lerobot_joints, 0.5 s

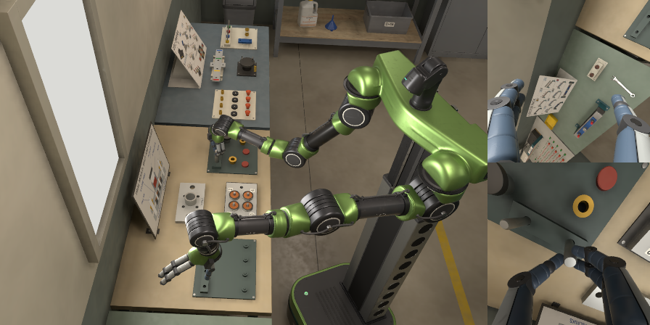R joints 45 25 74 -22 -66 -144, 480 -669 948, 0 0 -100, -21 98 0, 10, tips 0 -15 145, 12 12 146, -12 13 147. L joints -4 92 12 3 -115 4, 846 159 1351, 49 -3 -87, -87 -1 -49, 126, tips 0 75 145, 12 -74 147, -12 -74 147. Torso joints 737. Base. Camera 972 828 2561, -27 -63 -73, -93 35 4
{"right_j1.pos": 44.8, "right_j2.pos": 25.1, "right_j3.pos": 74.4, "right_j4.pos": -22.3, "right_j5.pos": -66.0, "right_j6.pos": -144.1, "right_grip.pos": 8, "right_thumb_x.pos": 0.0, "right_thumb_y.pos": -14.5, "right_thumb_z.pos": 144.8, "right_index_x.pos": 11.5, "right_index_y.pos": 12.5, "right_index_z.pos": 146.4, "right_middle_x.pos": -11.5, "right_middle_y.pos": 12.6, "right_middle_z.pos": 146.5, "left_j1.pos": -4.1, "left_j2.pos": 92.5, "left_j3.pos": 12.2, "left_j4.pos": 2.9, "left_j5.pos": -114.7, "left_j6.pos": 4.4, "left_grip.pos": 100, "left_thumb_x.pos": 0.0, "left_thumb_y.pos": 75.2, "left_thumb_z.pos": 145.4, "left_index_x.pos": 11.5, "left_index_y.pos": -74.1, "left_index_z.pos": 146.5, "left_middle_x.pos": -11.5, "left_middle_y.pos": -74.1, "left_middle_z.pos": 146.5, "t1.pos": 736.9, "forward.pos": 0.0, "left.pos": 0.0, "turn_left.pos": 0.0}

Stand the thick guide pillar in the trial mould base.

{"right_j1.pos": 39.9, "right_j2.pos": 19.6, "right_j3.pos": 88.9, "right_j4.pos": -23.8, "right_j5.pos": -76.2, "right_j6.pos": -143.2, "right_grip.pos": 0, "right_thumb_x.pos": 0.0, "right_thumb_y.pos": 1.5, "right_thumb_z.pos": 137.8, "right_index_x.pos": 11.5, "right_index_y.pos": -0.6, "right_index_z.pos": 140.5, "right_middle_x.pos": -11.5, "right_middle_y.pos": -0.5, "right_middle_z.pos": 140.5, "left_j1.pos": -4.1, "left_j2.pos": 92.5, "left_j3.pos": 12.1, "left_j4.pos": 2.9, "left_j5.pos": -114.8, "left_j6.pos": 4.3, "left_grip.pos": 100, "left_thumb_x.pos": 0.0, "left_thumb_y.pos": 75.2, "left_thumb_z.pos": 145.4, "left_index_x.pos": 11.5, "left_index_y.pos": -74.1, "left_index_z.pos": 146.5, "left_middle_x.pos": -11.5, "left_middle_y.pos": -74.1, "left_middle_z.pos": 146.5, "t1.pos": 736.9, "forward.pos": 0.0, "left.pos": 0.0, "turn_left.pos": 0.0}
